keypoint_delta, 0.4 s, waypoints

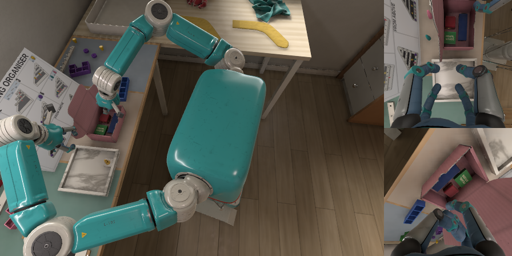R -347 718 453, -34 94 7, -93 -35 12, 0, tips 0 24 80, 4 0 121, 0 -5 97, -56 0 123. L -441 661 288, 5 95 31, 78 -23 58, 45, tips 0 29 123, 29 0 123, 0 -29 123, -29 0 123. Base. Camera 1602, 0 89 45, 100 0 0

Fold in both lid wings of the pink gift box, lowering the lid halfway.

R501496511507502496488495489t500460543i513500503m500524527r512500500 L494504519496500500496499499t500500500i500500500m500500500r500500500 B500500500
